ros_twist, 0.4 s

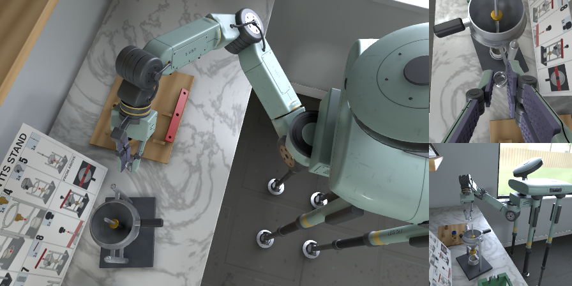R 645 200 264, 4 57 -82, 100 -7 -1, 16. Base. Camera 428 382 1045, 4 -34 -94, -97 -26 5

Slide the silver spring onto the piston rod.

twist: {linear: {x: 0.002, y: 0.210, z: 0.093}, angular: {x: -0.01, y: -0.01, z: 0.01}}
gripper: {position: 0.013}
cmd_vel: {linear: {x: 0.000, y: 0.000}, angular: {z: 0.000}}
